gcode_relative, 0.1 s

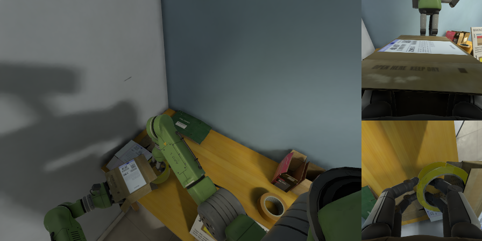R 478 -44 164, 0 0 -100, -36 93 0, 11, tips 19 -12 145, 18 15 146, -18 13 146, -18 -13 145. L 442 113 147, 34 -93 -16, -94 -35 -1, 106, tips 18 62 149, 18 -59 152, -18 -60 152, -18 62 151. Base. Camera 108 -19 832, 67 -17 -73, -25 -97 0

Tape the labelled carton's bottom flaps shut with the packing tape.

T1 G91 G1 X29.5 Y-0.5 Z-0.7 A0.0 B-0.1 C5.2 S0.0
T2 G91 G1 X0.3 Y-0.3 Z-0.1 A0.0 B0.0 C0.0 S126.1
